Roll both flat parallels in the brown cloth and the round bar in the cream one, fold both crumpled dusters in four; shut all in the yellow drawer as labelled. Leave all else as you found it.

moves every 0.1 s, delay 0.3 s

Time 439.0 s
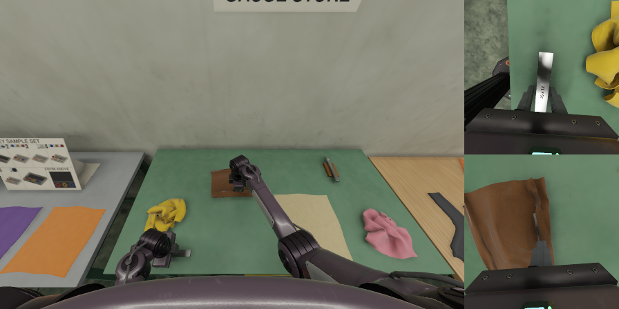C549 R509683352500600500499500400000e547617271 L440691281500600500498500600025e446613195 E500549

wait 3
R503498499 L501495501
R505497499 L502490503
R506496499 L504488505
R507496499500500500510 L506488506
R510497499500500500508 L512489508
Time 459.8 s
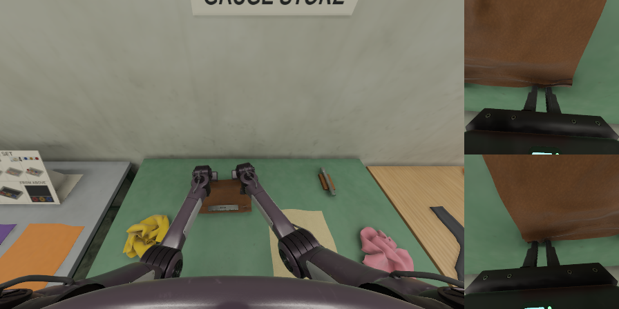C549 R514690376498591541400500496016e546616271 L468690372499591541400501496016e456620262 E500549

hold
R502503498499500499500 L497503498500500501500
hold
R502503498499500500496 L496503498499500501497
hold
R501503498
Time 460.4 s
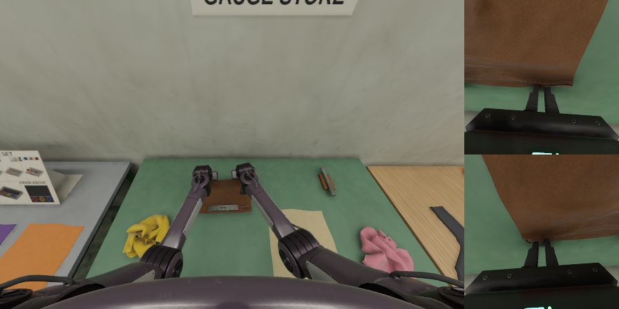C549 R514690376498591541400500495013e546616271 L469690372499591541400501496012e456620262 E500549

hold
R501503498500500499497 L497503498500499501497
hold
R501503498500501500504 L496503498500500501505
hold
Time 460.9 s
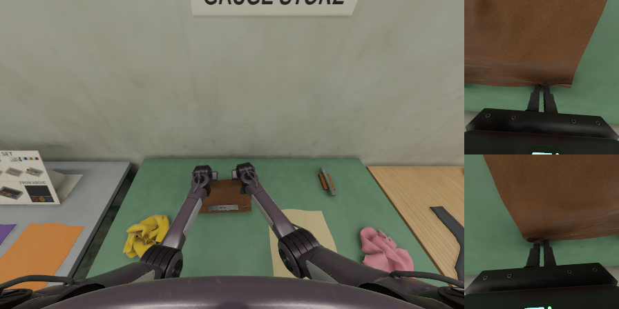C549 R514690376498591541400500495003e546616271 L469690372499591541400501496002e456620262 E500549

R501503498499500499497 L496503498499500500497
hold
L497503498499499501497
hold
hold
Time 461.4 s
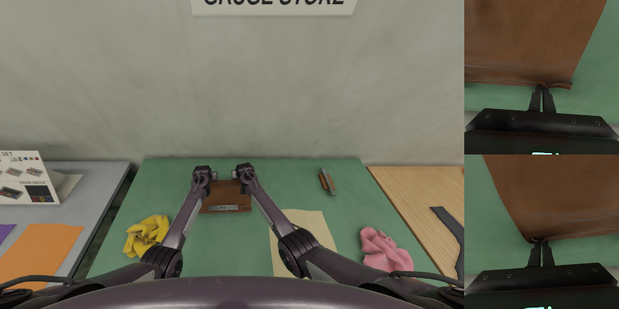C549 R514690376498591541400500495004e546616272 L468690372499591541400501496004e456620262 E500549

hold
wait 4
R500496497501500500500 L498496497501500501500
R499490495 L500490496
R499485494502500500500 L501484494502500501500
R499482492503500500500 L502482491503500500500
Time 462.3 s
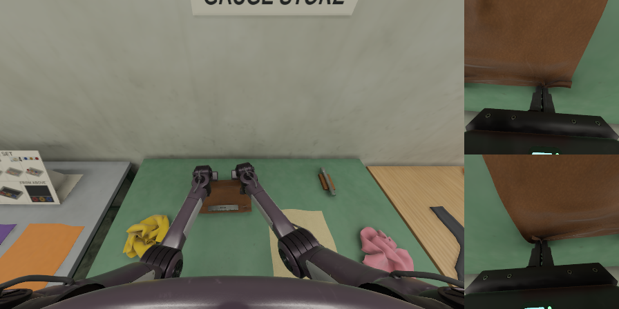C549 R514690375498591541400500495002e547617270 L469690372499591541400501496001e456620261 E500549

R500480487503500500500 L502480488503500500500
R501479483503500500500 L501479485503500500500
R501479478503500500500 L500479480503500500500
R500480474503500500500 L501479476503500500500
R500482471503500500500 L501481474503500501500
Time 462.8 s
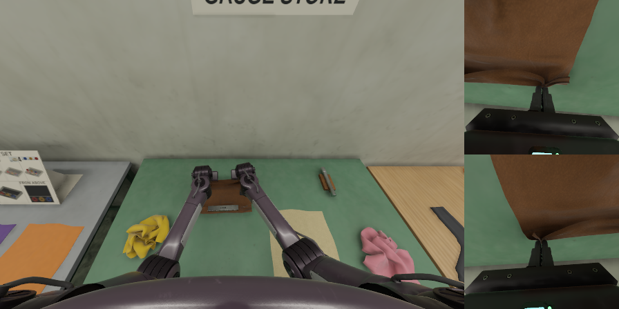C549 R513680370498589546400500495002e551621262 L470680366498589546400500496001e454623253 E500549

R500484471503500500500 L500485474503500501500
R500488472 L500488474
R500491472501501500500 L501491474501500500500
R500492471501501500500 L501492473501500500500
R500493470501500500500 L500493472501500500500
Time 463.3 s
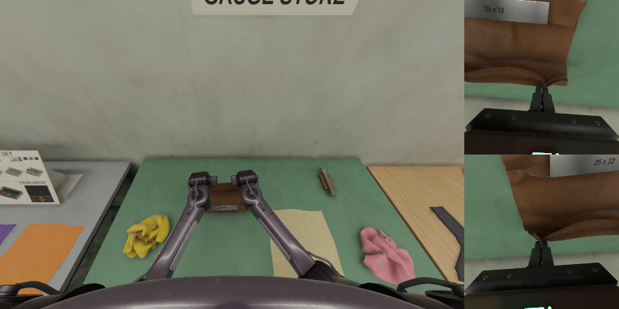C549 R513671356497586550400500495002e561624250 L470671354498586550400500496001e448625239 E500549

R501494470 L500494472501500500500
R501495470501500500500 L500495472501500500500
R500496472 L500496473501500500500
R500498473501500499500 L501497474
R501501474500500499500 L501501475
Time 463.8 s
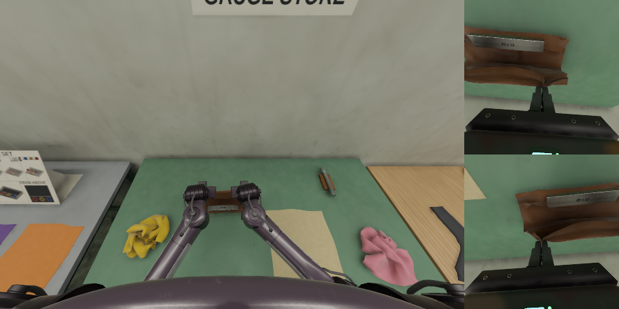C549 R514667339497585552400500496002e572624243 L470667338498585552400500496001e440624228 E500549

R501504474499500500500 L500504476499500500500
R500508474498500500500 L500508477498500500500
R501511475498500500500 L501511476498500500500
R501513476497500500500 L501513477498500500500
R500513477497500500500 L501513479497500500500
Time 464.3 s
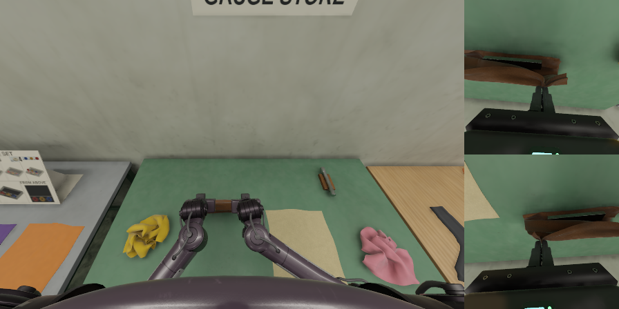C549 R514667326498585552400500496002e581622241 L470667326498586552400500496001e434622218 E500549

R500514478498500500500 L501514481497500500500
R501513481498500500500 L500514482498500500500
R501512483497500500500 L500512484498500500500
R500511484 L500511485498500500500
R500511484498500500500 L500511486498500500500
